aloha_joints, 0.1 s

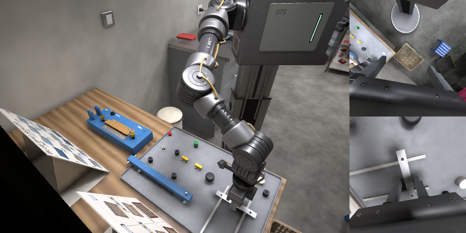R joints 72 21 -103 70 -67 -9 83, 560 -210 28, 0 0 -100, -83 56 0, 34. L joints 136 20 -87 140 -64 41 -140, 296 112 466, 0 0 -100, 0 100 0, 110. Torso joints 890. Camera 922 -393 714, -77 -5 -64, -5 100 -2
[2.377, 0.356, -1.526, 2.436, -1.117, 0.712, -2.443, 1.00, 1.265, 0.364, -1.792, 1.214, -1.161, -0.158, 1.444, 0.31, 0.890]

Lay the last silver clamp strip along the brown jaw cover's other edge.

[2.377, 0.356, -1.526, 2.436, -1.117, 0.712, -2.442, 1.00, 1.258, 0.361, -1.794, 1.202, -1.152, -0.159, 1.436, 0.31, 0.890]
